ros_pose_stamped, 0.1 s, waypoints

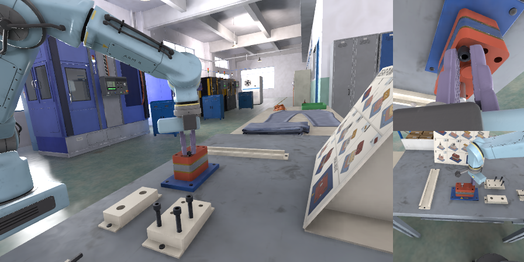R 283 -525 96, 0 0 -100, -56 83 0, 11. Camera -171 -785 237, 87 46 -18, 45 -89 -8
pose: {position: {x: 0.2827, y: -0.5248, z: 0.0958}, orientation: {x: -0.294, y: 0.956, z: -0.002, w: 0.001}}
gripper: {position: 0.0114}

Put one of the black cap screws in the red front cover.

pose: {position: {x: 0.2788, y: -0.5259, z: 0.0939}, orientation: {x: -0.068, y: 0.998, z: -0.002, w: 0.000}}
gripper: {position: 0.0000}
